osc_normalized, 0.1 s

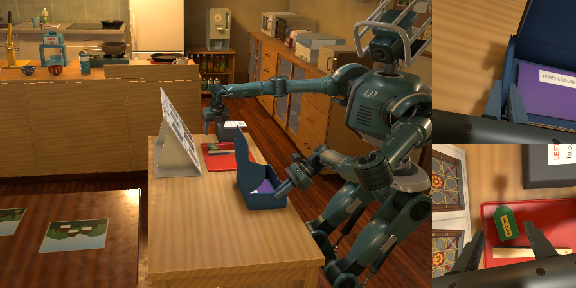R 593 -397 173, 5 -26 -97, -98 -18 0, 61. L 445 129 138, 73 0 -68, 1 -100 0, 9. Base. Camera 864 1282 847, -15 -90 -40, -99 16 3

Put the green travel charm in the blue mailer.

[0.001, 0.012, -0.090, 0.004, -0.009, 0.029, -0.11, 0.000, 0.000, 0.000, 0.000, 0.000, 0.000, 0.88, 0.000, 0.000, 0.000]
